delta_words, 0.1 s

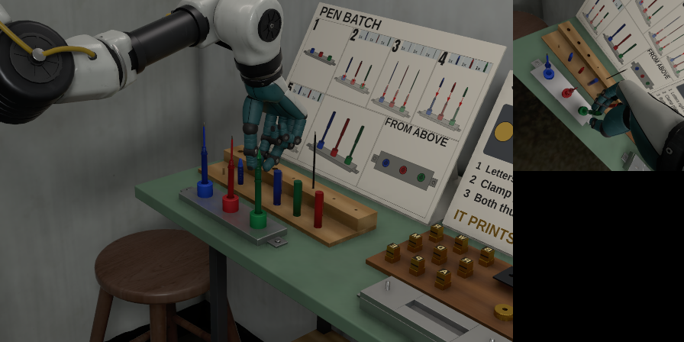R 4 458 1082, -18 95 -25, 57 31 76, 13, tips 15 33 124, 23 61 126, 6 61 125, -10 40 66, -21 39 60. Base. Camera 579, 0 40 92, 100 0 0

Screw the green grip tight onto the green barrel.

R right 1 away 1 ccw 29 close 1t500500500m500499500r500500500l500500500 B500500500
